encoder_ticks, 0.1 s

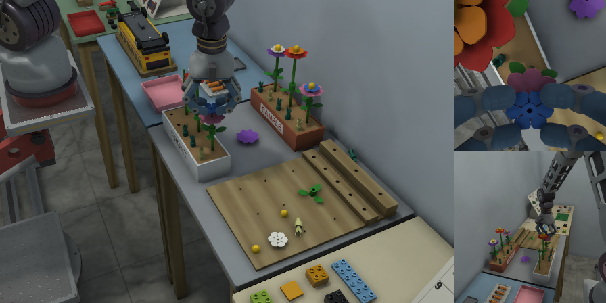R joints 47 23 117 -2 41 -22, 604 -348 168, -2 -1 -100, 92 -39 -2, 18, tips 18 -18 130, 18 16 130, -18 15 130, -18 -15 130. Torso joints 408. Base. Camera 282 -1105 734, 33 69 -64, 90 -43 0
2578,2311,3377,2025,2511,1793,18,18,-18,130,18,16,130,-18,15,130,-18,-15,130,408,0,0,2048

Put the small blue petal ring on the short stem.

2577,2318,3381,2026,2499,1794,3,18,-18,130,18,12,128,-18,12,128,-18,-11,128,408,0,0,2048
